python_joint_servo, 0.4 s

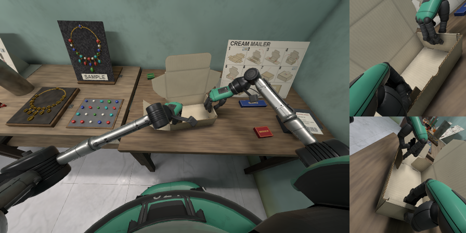R joints 30 44 -20 88 87 -85 -66, 471 -246 56, -5 8 -100, 16 98 7, 1, tips 7 38 123, 22 53 124, 7 56 124, -10 43 56, -22 41 51. L joints 46 26 -69 114 16 -71 56, 427 -68 63, 6 -15 -99, -91 39 -11, 0, tips 21 -44 80, 17 -49 125, 6 -43 74, -10 -40 66, -22 -39 60. Torso joints 262. Base. Head -7 49. Camera 121 -9 525, 57 -8 -82, -12 -99 1
right.servo_j([0.526, 0.772, -0.349, 1.531, 1.523, -1.476, -1.153])
right.gripper.move(0.001)
right.move_thumb(0.007, 0.038, 0.123)
right.move_index(0.022, 0.053, 0.124)
right.move_middle(0.007, 0.056, 0.124)
right.move_ring(-0.010, 0.043, 0.056)
right.move_little(-0.022, 0.041, 0.051)
left.servo_j([0.795, 0.452, -1.211, 1.995, 0.275, -1.231, 0.982])
left.gripper.move(0.000)
left.move_thumb(0.021, -0.044, 0.080)
left.move_index(0.017, -0.049, 0.125)
left.move_middle(0.006, -0.043, 0.074)
left.move_ring(-0.010, -0.040, 0.066)
left.move_little(-0.022, -0.039, 0.060)
torso.move(0.262)
base.move(0.000, 0.000, 0.000)
head.move(-0.117, 0.850)

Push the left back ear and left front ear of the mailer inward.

right.servo_j([0.526, 0.769, -0.352, 1.525, 1.521, -1.476, -1.158])
right.gripper.move(0.000)
right.move_thumb(0.015, 0.074, 0.104)
right.move_index(0.021, 0.043, 0.119)
right.move_middle(0.004, 0.032, 0.108)
right.move_ring(-0.011, 0.043, 0.056)
left.servo_j([0.779, 0.538, -1.156, 2.057, 0.255, -1.154, 0.996])
left.move_thumb(0.021, -0.044, 0.081)
left.move_ring(-0.010, -0.040, 0.067)
left.move_little(-0.023, -0.039, 0.061)
head.move(-0.118, 0.849)
